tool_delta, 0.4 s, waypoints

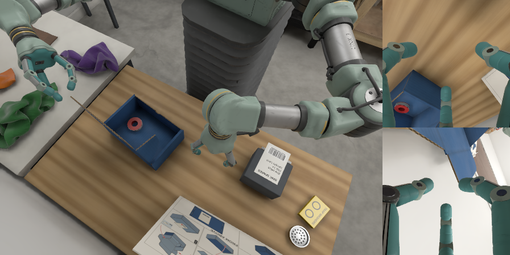R -348 454 320, 56 32 -77, 58 -81 8, 40, tips 0 -28 146, 24 14 146, -24 14 146. L 65 616 214, 0 100 0, 59 0 -81, 86, tips 0 51 147, 44 -25 146, -44 -26 146. Base. Camera 731, -1 90 43, 100 1 0

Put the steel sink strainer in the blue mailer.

R500500500500500500501t500500500i500500500m500500500 L518615496500500562501t500500500i500500500m500500500 B500500500
